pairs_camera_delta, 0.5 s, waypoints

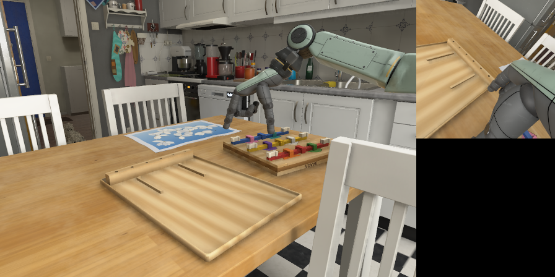R 111 -36 782, -7 99 13, -91 -11 39, 76, tips 19 -8 148, 19 120 150, 8 52 90, -13 48 80. Camera 321, -2 -96 -28

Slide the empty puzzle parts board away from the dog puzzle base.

position x=-38 y=+72 z=+21 rotation rx=-3.5 ry=+21.4 rz=+7.9 thumb thumb_x=-1 thumb_y=+0 thumb_z=+1 index index_x=+0 index_y=+0 index_z=+0 middle middle_x=+0 middle_y=+0 middle_z=+0 ring ring_x=+0 ring_y=+1 ring_z=+0
